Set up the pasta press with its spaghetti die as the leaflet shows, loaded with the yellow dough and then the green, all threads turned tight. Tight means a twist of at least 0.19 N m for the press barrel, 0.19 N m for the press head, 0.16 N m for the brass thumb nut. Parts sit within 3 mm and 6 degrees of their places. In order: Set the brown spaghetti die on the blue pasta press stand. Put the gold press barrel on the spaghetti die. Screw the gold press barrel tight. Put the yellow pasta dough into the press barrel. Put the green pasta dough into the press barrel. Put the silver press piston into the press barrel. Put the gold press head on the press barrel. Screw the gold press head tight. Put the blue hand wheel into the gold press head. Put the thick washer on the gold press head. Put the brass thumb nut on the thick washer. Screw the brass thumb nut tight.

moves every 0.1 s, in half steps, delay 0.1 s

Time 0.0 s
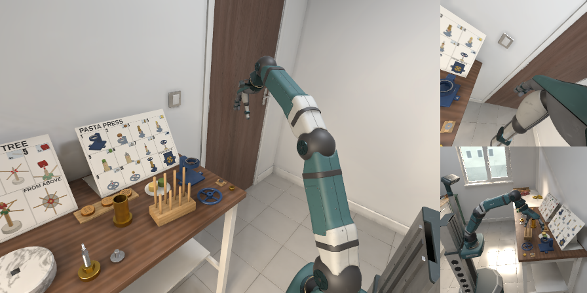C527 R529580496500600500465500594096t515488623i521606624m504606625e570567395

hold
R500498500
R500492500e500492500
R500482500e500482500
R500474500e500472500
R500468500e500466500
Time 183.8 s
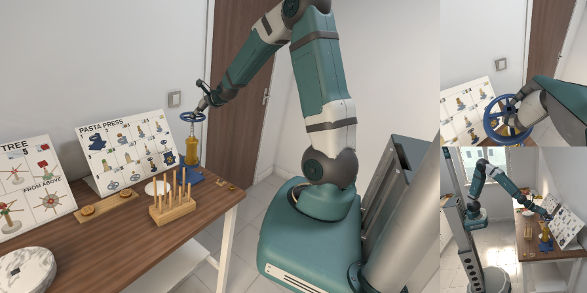C527 R478583487435575511516500599012t514527624i515565625m507545563e544487396

R500506500
R500514500500500502500
R500518500
R500516500
R502514500
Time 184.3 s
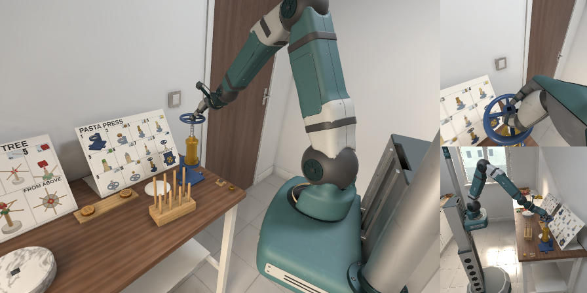C527 R478585487435575511517500599012t514527624i515565625m507545563e543488398

R502512500
R500510500
R500508500t502516496i502486496
hold
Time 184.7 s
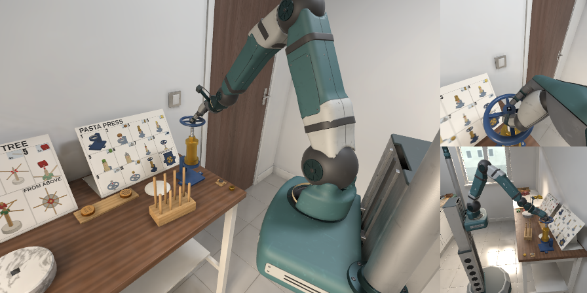C527 R478588487435575511517500599012t514527624i515565625m507545563e542489399

R502502500500500500500
hold
hold
R500504500
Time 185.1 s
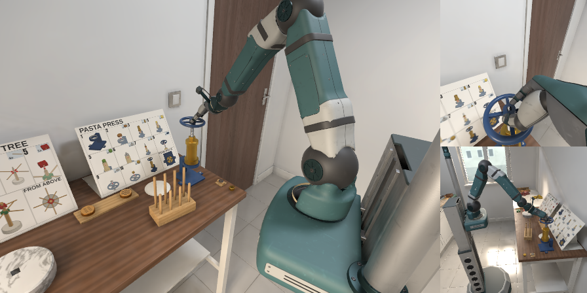C527 R478589487435575511517500599012t515528624i515565625m507545563e542489399

R500510500
R500514500
R500514500
R500508500
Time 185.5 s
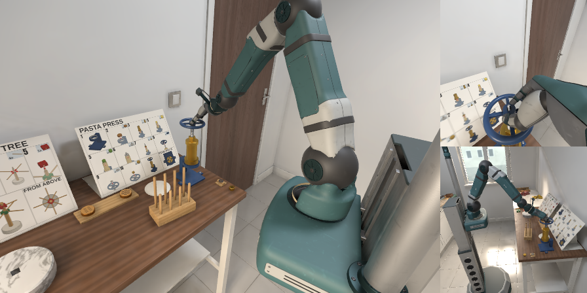C527 R478591487435575511517500599012t515528624i515565625m507545563e542490401

hold
hold
Rt501508498i501492498
Rt500499500i500499500
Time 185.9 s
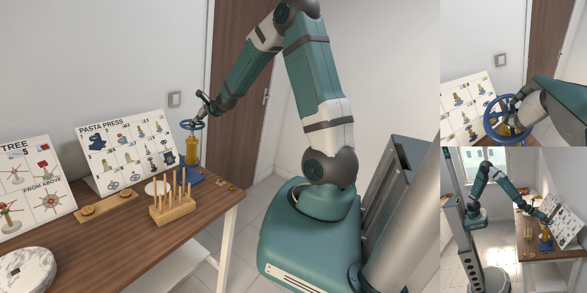C527 R478592487435575511517500599012t515528624i515565625m507545563e541490401

Rt500498500i500502500
Rt500496500i500504500
Rt500495500i500506500m500500502
Rm500499507
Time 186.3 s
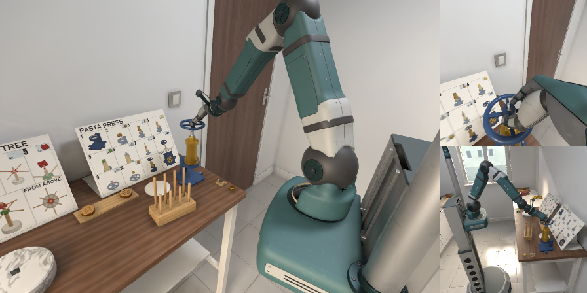C527 R478592487435575511517500599016t514525624i515568625m507545563e541490401

Rm499498507
Rm499499507
Rt501500500m499500505
Rm500500502
